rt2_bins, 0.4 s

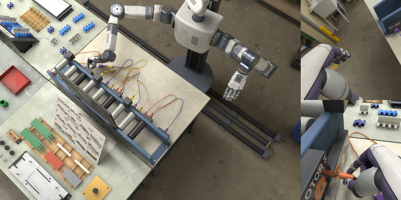R 621 -540 57, 56 -16 -81, -27 -96 0, 0, tips 15 38 123, 16 60 125, 7 45 63, -10 43 56, -22 42 51. L 448 399 418, 0 0 -100, -100 0 0, 96, tips 15 12 123, 21 -106 124, 4 -106 125, -13 -107 122, -28 -104 102. Base. Camera 1215 407 1880, -31 -22 -93, -52 85 -3

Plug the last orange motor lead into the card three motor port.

0 131 128 128 128 128 123 255 128 128 128 128 128 128 128 128 128 128 128 128 128 128 128 128 128 128 128 128 128 0 128 128 128 128 128 128 128 128 128 128 128 128 128 128 128 128 128 128
